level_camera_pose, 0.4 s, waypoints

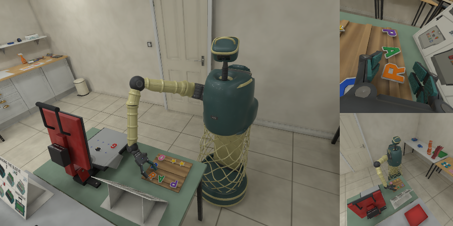R -255 1096 891, 57 60 -56, -70 0 -72, 78. Base. Camera 1149, -6 55 83, 99 11 0
R436774473557560444430500428078 B500500500

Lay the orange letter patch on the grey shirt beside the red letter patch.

R436776473557560444430499429078
